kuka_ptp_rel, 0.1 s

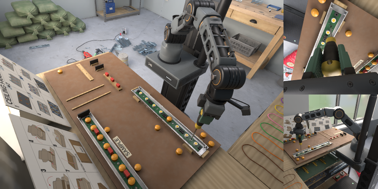R joints -55 44 63 0 73 -71, 393 469 205, 0 1 -100, 81 58 0, 31. Torso joints 540. Base. Camera 850 581 680, -50 -50 -71, -77 64 9

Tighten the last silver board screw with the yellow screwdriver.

PTP_REL {A1 -0.01, A2 0.15, A3 -0.29, A4 -0.01, A5 0.45, A6 12.03}
GRIP(21.5)
